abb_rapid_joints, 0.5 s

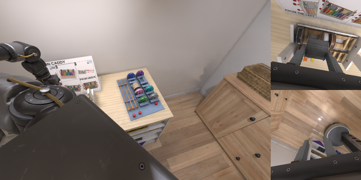R joints 130 56 -129 116 -77 17 44, 446 -414 314, 0 0 -100, -98 -18 0, 40. L joints 68 114 -96 88 -69 13 -61, 101 740 168, -4 -8 -100, 81 -59 1, 57. Torso joints 836. Base. Head 40 50. Camera 109 50 707, 49 41 -77, 64 -77 0
T_ROB_R: MoveAbsJ [130.2,55.9,-128.6,116.3,-77.2,17.2,44.3], vmax, fine, tool0;
T_ROB_R: g_MoveTo 40.1;
T_ROB_L: MoveAbsJ [67.9,114.4,-95.8,88.4,-68.6,12.7,-61.2], vmax, fine, tool0;
T_ROB_L: g_MoveTo 57.5;
Set_torso [835.8];
Set_base [0.0,0.0,0.0];
Set_head [39.9,50.0];

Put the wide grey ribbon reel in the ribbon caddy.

T_ROB_R: MoveAbsJ [130.1,55.9,-128.6,116.3,-77.1,17.1,44.4], vmax, fine, tool0;
T_ROB_L: MoveAbsJ [69.5,115.0,-97.2,86.1,-69.6,13.0,-62.5], vmax, fine, tool0;
T_ROB_L: g_MoveTo 51.4;
Set_torso [836.7];
Set_head [39.8,50.0];
